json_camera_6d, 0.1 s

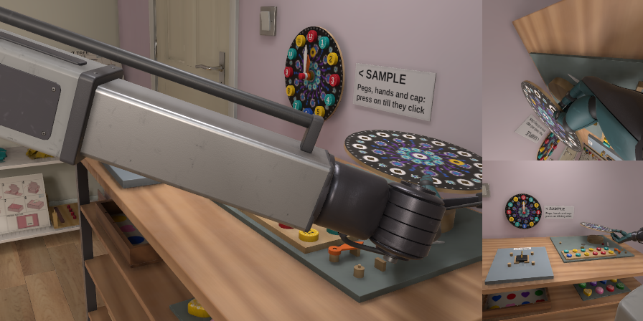R 277 39 750, 29 -58 76, 23 81 53, 0, tips 18 40 122, 21 56 121, 4 52 122, -12 48 117, -28 53 106. Base. Camera 350, 2 -96 -27
{"arm": {"position": [0.277, 0.039, 0.750], "rotation": [0.929, -0.024, -0.370, 0.234, 0.813, 0.534], "gripper": 0.000, "thumb": [0.018, 0.040, 0.122], "index": [0.021, 0.056, 0.121], "middle": [0.004, 0.052, 0.122], "ring": [-0.012, 0.048, 0.117], "little": [-0.028, 0.053, 0.106]}, "base": [0.000, 0.000, 0.000]}

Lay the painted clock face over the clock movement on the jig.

{"arm": {"position": [0.262, 0.031, 0.762], "rotation": [0.937, -0.031, -0.347, 0.227, 0.810, 0.540], "gripper": 0.000, "thumb": [0.019, 0.081, 0.093], "index": [0.020, 0.038, 0.114], "middle": [0.005, 0.041, 0.117], "ring": [-0.012, 0.048, 0.117], "little": [-0.028, 0.053, 0.106]}, "base": [0.000, 0.000, 0.000]}
